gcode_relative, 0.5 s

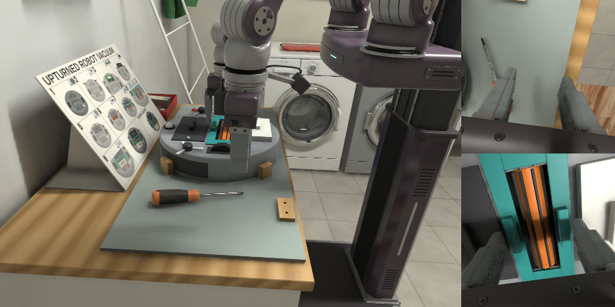R 423 103 109, 0 1 -100, -100 1 0, 80. L 382 432 172, 1 0 -100, 10 99 0, 52. Base. Camera 389 937 436, 2 -89 -46, -100 -4 3

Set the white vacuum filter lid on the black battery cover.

T1 G91 G1 X-71.3 Y-19.0 Z47.5 A-0.3 B-0.1 C-0.1 S40.1
T2 G91 G1 X-0.5 Y-0.1 Z0.2
